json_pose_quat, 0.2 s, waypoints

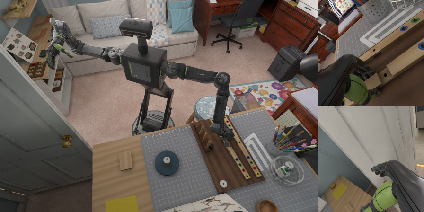R 371 -335 1387, 40 77 -49, 84 -52 -13, 96, tips 15 -12 123, 21 106 124, 4 106 125, -13 107 122, -28 104 102. L 225 687 895, 0 1 -100, 62 -78 -1, 24, tips 16 -26 124, 20 -65 125, 4 -65 125, -13 -64 122, -28 -61 110. Base. Camera 854 493 1970, -54 -26 -80, -39 92 -3
{"right": {"position": [0.371, -0.335, 1.387], "rotation": [0.292, -0.769, -0.392, -0.412], "gripper": 0.096, "thumb": [0.015, -0.012, 0.123], "index": [0.021, 0.106, 0.124], "middle": [0.004, 0.106, 0.125], "ring": [-0.013, 0.107, 0.122], "little": [-0.028, 0.104, 0.102]}, "left": {"position": [0.225, 0.687, 0.895], "rotation": [0.004, -0.944, -0.330, -0.003], "gripper": 0.024, "thumb": [0.016, -0.026, 0.124], "index": [0.020, -0.065, 0.125], "middle": [0.004, -0.065, 0.125], "ring": [-0.013, -0.064, 0.122], "little": [-0.028, -0.061, 0.110]}, "base": [0.000, 0.000, 0.000]}

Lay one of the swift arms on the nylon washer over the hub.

{"left": {"position": [0.225, 0.686, 0.908], "rotation": [0.004, -0.944, -0.331, -0.002], "gripper": 0.009, "thumb": [0.019, -0.058, 0.112], "index": [0.020, -0.047, 0.119], "middle": [0.004, -0.056, 0.122], "ring": [-0.012, -0.060, 0.120]}}
